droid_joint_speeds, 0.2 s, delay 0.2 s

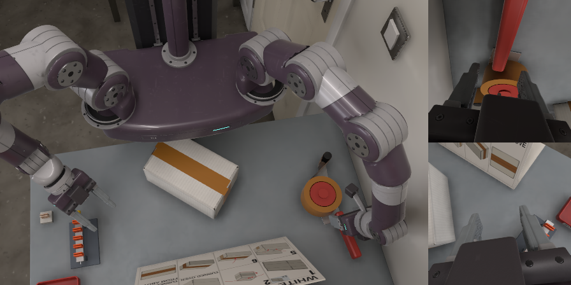R joints 53 24 29 134 -89 -40 -11, 291 -252 187, 45 47 -76, 71 -70 0, 60. L joints 26 54 23 76 -10 47 -11, 377 377 75, -37 -4 -93, 13 -99 -1, 60. Torso joints 794. Base. Camera 609 -41 1205, -41 9 -91, 18 98 1

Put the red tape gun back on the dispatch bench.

[-0.01, 0.00, 0.00, 0.00, 0.01, 0.00, 0.00, 0.37, 0.03, -1.13, 0.30, 1.06, 0.18, -0.75, -0.16, 0.36, 0.000, 0.000, 0.000, 0.00]
